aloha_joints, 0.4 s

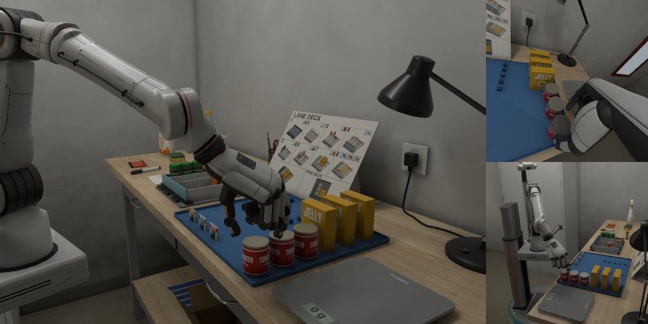R joints 68 10 107 25 39 -46, 383 -508 102, 16 13 -98, 61 -79 0, 43, tips 22 22 176, 22 111 178, 9 62 105, -14 57 94, -30 56 85. Torso joints 475. Base. Camera -159 -1023 423, 68 70 -23, 71 -70 -2
[1.181, 0.176, 1.869, 0.436, 0.679, -0.803, 0.32, 0.022, 0.022, 0.176, 0.022, 0.111, 0.178, 0.009, 0.062, 0.105, -0.014, 0.057, 0.094, -0.030, 0.056, 0.085, 0.475, 0.000, 0.000, 0.000]

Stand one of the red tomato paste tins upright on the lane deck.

[1.183, 0.189, 1.889, 0.475, 0.649, -0.833, 0.31, 0.022, 0.022, 0.177, 0.022, 0.111, 0.178, 0.009, 0.062, 0.105, -0.014, 0.057, 0.094, -0.030, 0.056, 0.085, 0.475, 0.000, 0.000, 0.000]
